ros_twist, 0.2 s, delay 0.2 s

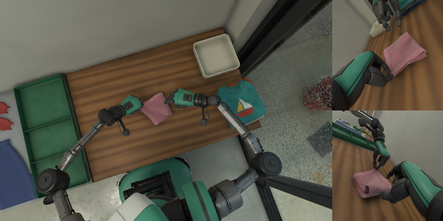R 491 -246 91, 13 47 -87, 50 73 47, 25, tips 16 19 124, 15 75 125, 6 44 74, -10 40 66, -21 39 60. L 535 -91 40, 5 -16 -99, -35 92 -16, 0, tips 16 -39 123, 16 -55 124, 6 -45 63, -10 -43 56, -22 -42 51. Base. Camera 301 -155 1164, 16 -5 -99, -32 -95 0

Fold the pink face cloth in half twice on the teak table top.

right_twist: {linear: {x: -0.001, y: -0.002, z: 0.000}, angular: {x: 0.00, y: 0.00, z: 0.00}}
right_gripper: {position: 0.025}
right_thumb: {thumb_x: 0.000, thumb_y: 0.000, thumb_z: 0.000}
right_index: {index_x: 0.000, index_y: 0.000, index_z: 0.000}
right_middle: {middle_x: 0.000, middle_y: 0.000, middle_z: 0.000}
right_ring: {ring_x: 0.000, ring_y: 0.000, ring_z: 0.000}
right_little: {little_x: 0.000, little_y: 0.000, little_z: 0.000}
left_twist: {linear: {x: 0.000, y: 0.000, z: 0.000}, angular: {x: 0.00, y: 0.00, z: 0.00}}
left_gripper: {position: 0.000}
left_thumb: {thumb_x: 0.000, thumb_y: 0.000, thumb_z: 0.000}
left_index: {index_x: 0.000, index_y: 0.000, index_z: 0.000}
left_middle: {middle_x: 0.000, middle_y: 0.000, middle_z: 0.000}
left_ring: {ring_x: 0.000, ring_y: 0.000, ring_z: 0.000}
left_little: {little_x: 0.000, little_y: 0.000, little_z: 0.000}
cmd_vel: {linear: {x: 0.000, y: 0.000}, angular: {z: 0.00}}
